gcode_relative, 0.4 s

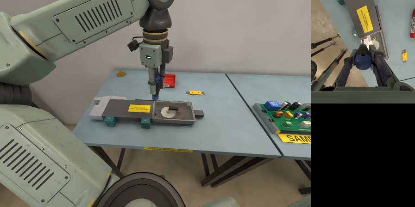R 547 -119 215, 0 0 -100, 74 -68 0, 31. Base. Head -17 45. Camera 234 -24 457, 68 -21 -71, -29 -96 0

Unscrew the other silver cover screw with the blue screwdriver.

G91 G1 X-0.1 Y-0.1 Z2.1 A0.2 B-0.2 C-37.4 S0.0
